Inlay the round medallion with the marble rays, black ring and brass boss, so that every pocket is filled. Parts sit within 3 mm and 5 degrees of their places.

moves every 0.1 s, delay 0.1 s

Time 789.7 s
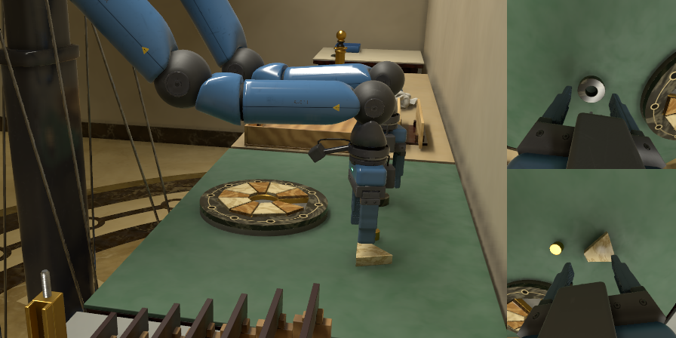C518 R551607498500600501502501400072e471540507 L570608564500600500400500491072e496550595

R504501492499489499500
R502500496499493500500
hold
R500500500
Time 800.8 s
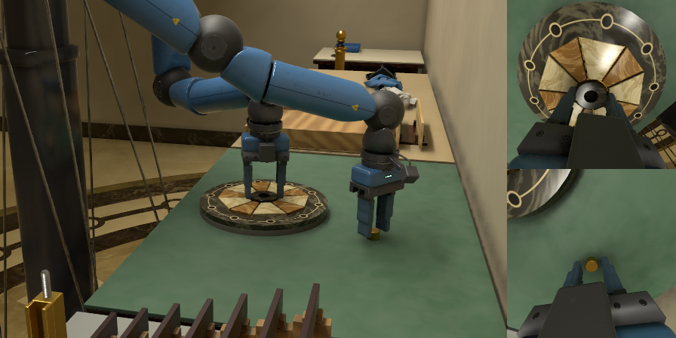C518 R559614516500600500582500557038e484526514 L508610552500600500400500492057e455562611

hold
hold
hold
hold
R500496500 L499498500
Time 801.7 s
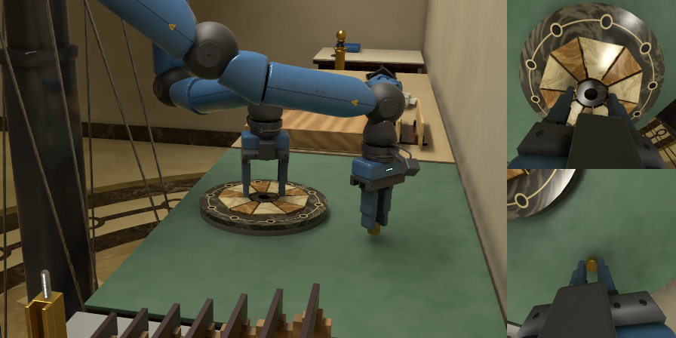C518 R559609516500600500582500557023e481530514 L508608552500600500400500492064e455562611

R482485512 L516495514
R476490516 L522496520
R470494521 L528497525
R464497523 L532499528
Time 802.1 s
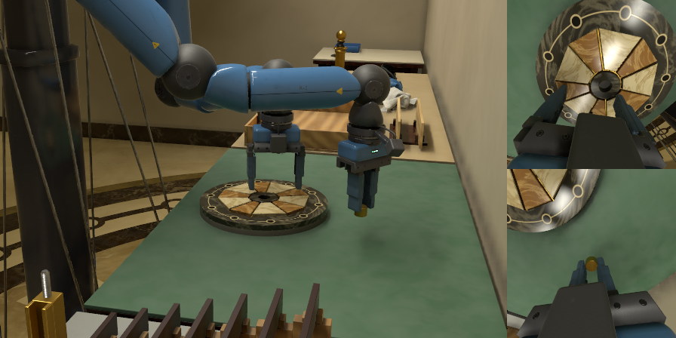C518 R552603521500600500582499557023e472540516 L515606558500600500400500492094e456562610

R462499525 L534500530
R462500526 L536500531
R461500526 L536500532
R462500525 L534499530
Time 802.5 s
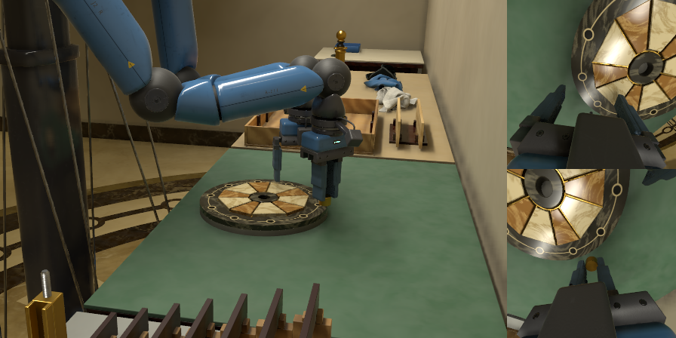C518 R535602533500600500582500557023e456551520 L530606571499600499400499492094e462562608

R462501526 L532499528
R463502524 L528500524
R467503522 L522500519
R473503518 L516499513
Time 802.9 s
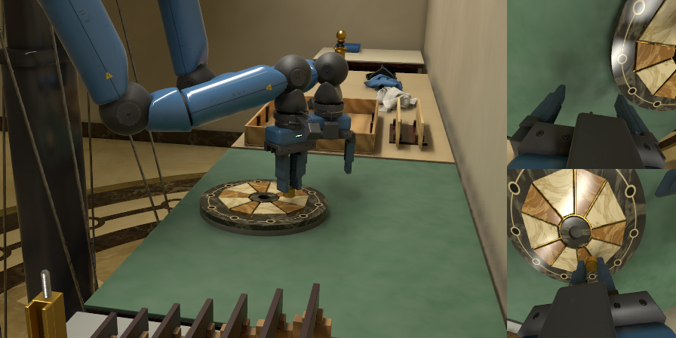C518 R518602544500600500582500557023e442557522 L545606583499600499400499492094e470561607

R479503514500500500500 L510499508
R486503509 L505499504
R492503505 L501500502
R496502503
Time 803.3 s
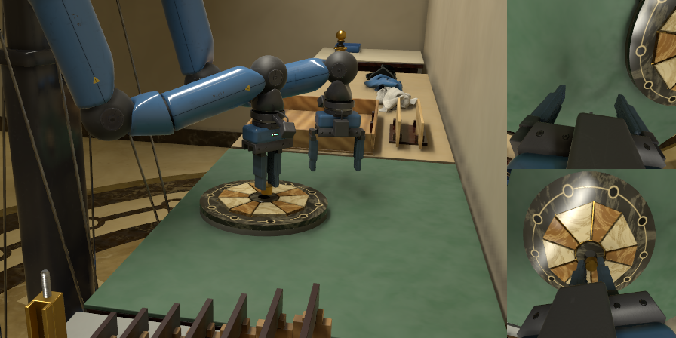C518 R509604551500600500582500557023e435559522 L550606587500600500400500492094e474560607

L500500500
hold
hold
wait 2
R500503500
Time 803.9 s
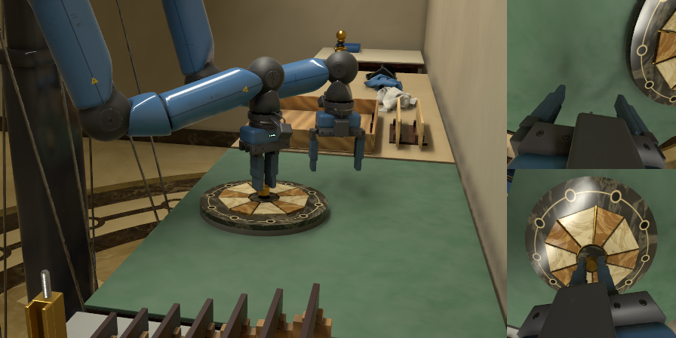C518 R508605551500600500582500557023e434559522 L550606587500600500400500492094e474560607

R500506501
R500507501
R500507501
R500507500
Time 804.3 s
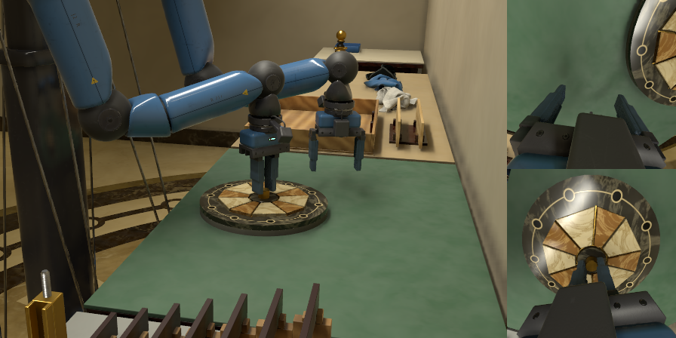C518 R508607552500600500582500557023e434559522 L550606587500600500400500492094e474560607

R499505500
R499503500
hold
R500500500
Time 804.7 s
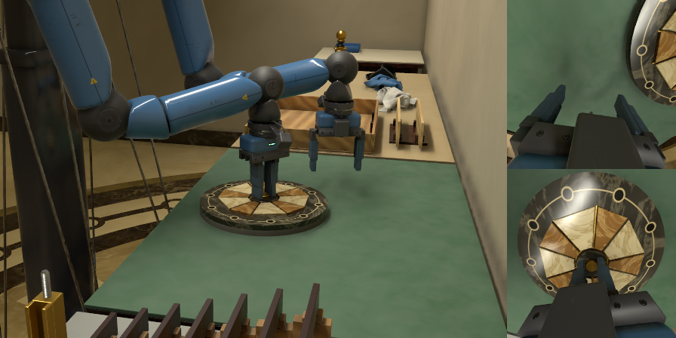C518 R508609552500600500582500557023e434559522 L550606587500600500400500492094e474560607

hold
hold
R500500500500500500510
R500500500500500500507
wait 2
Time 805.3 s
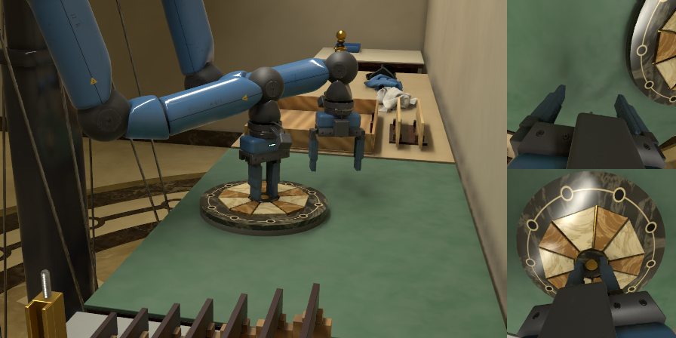C518 R508610552500600500582500557033e434559522 L550606587500600500400500492094e474560607

R500498500
R500496500
R498494499500500500540
R496494496500500500540
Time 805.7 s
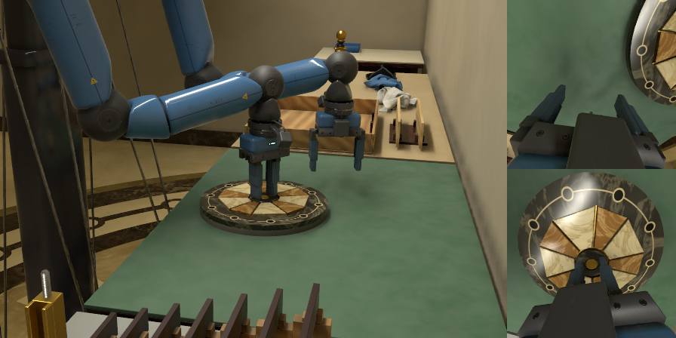C518 R508608552500600500582500557030e434559522 L550606587500600500400500492094e474560607

R491495491500500500540
R485495486500500500540
R480496481500500500540
R474498476500500500540
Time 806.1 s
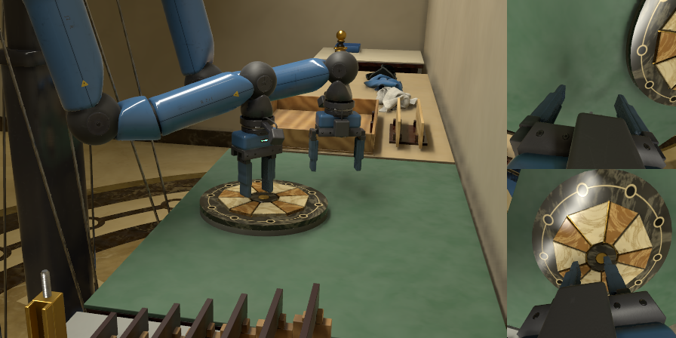C518 R503606547500600500582499557052e430560520 L550606587500600500400500492094e474560607

R471497473500500500535
R469495471
R469493472
R471493474
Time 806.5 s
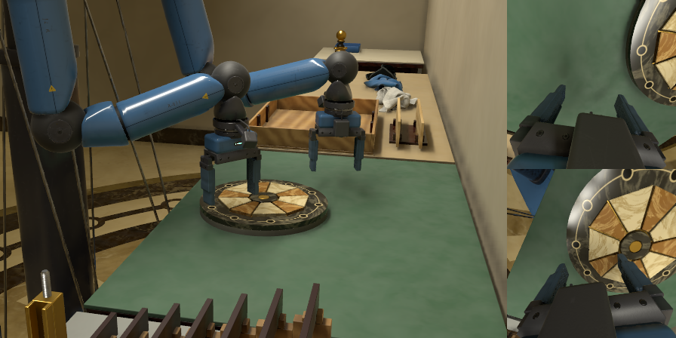C518 R489604535501600501582499557094e416562514 L550606587500600500400500492094e474560607

R476494477
R481495481
R486496487
R491497492
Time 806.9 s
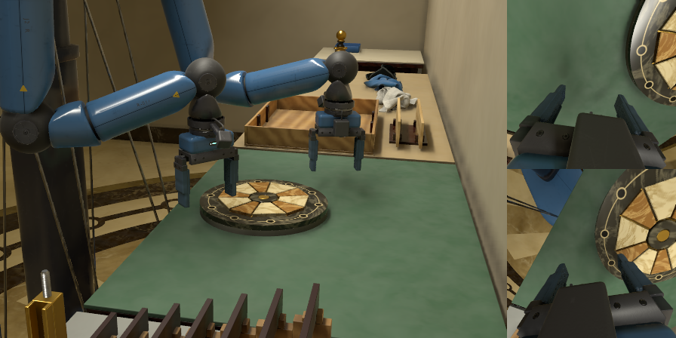C518 R479602526501600501582499557094e403562511 L550606587500600500400500492094e474560607

R496498496
R498500498
hold
hold
